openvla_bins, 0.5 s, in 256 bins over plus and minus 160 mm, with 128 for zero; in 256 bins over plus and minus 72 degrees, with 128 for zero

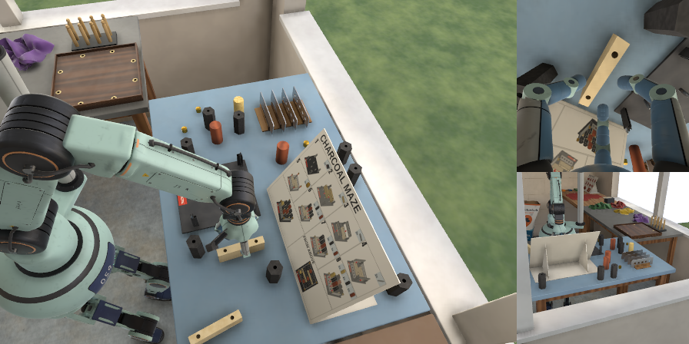R -50 180 882, -2 54 84, -30 -80 51, 47, tips 0 -34 147, 26 15 146, -26 15 146. Base. Camera 932, 1 -55 -84

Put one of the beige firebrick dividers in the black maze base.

128 131 132 128 128 128 89 128 127 129 132 131 129 124 131 129 128 128 128
